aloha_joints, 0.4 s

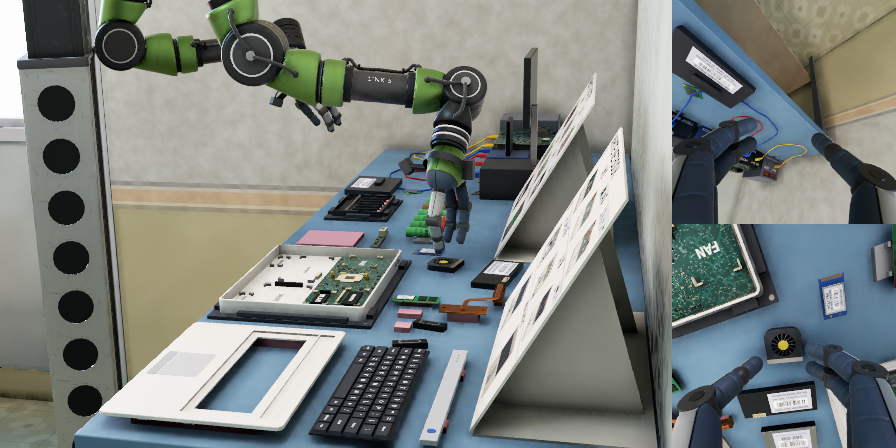R joints 14 16 68 -37 -100 -67, 500 -392 50, 0 0 -100, 61 79 0, 46, tips 0 -32 145, 12 31 147, -12 31 147. L joints 1 -20 115 -46 -83 -56, 421 329 136, 52 17 -84, -37 93 -4, 59, tips 0 39 146, 12 -37 147, -12 -37 147. Torso joints 778. Base. Camera 54 -1939 503, 16 95 -26, 98 -18 -3
[0.025, -0.358, 2.014, -0.811, -1.446, -0.976, 0.47, 0.000, 0.039, 0.146, 0.012, -0.037, 0.147, -0.012, -0.037, 0.147, 0.244, 0.278, 1.181, -0.638, -1.742, -1.172, 0.36, 0.000, -0.032, 0.145, 0.012, 0.031, 0.147, -0.012, 0.031, 0.147, 0.778, 0.000, 0.000, 0.000]

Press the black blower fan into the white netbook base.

[0.024, -0.358, 2.014, -0.811, -1.446, -0.976, 0.47, 0.000, 0.040, 0.145, 0.012, -0.037, 0.147, -0.012, -0.037, 0.147, 0.246, 0.294, 1.121, -0.637, -1.700, -1.155, 0.36, 0.000, -0.032, 0.146, 0.012, 0.031, 0.147, -0.012, 0.031, 0.147, 0.778, 0.000, 0.000, 0.000]
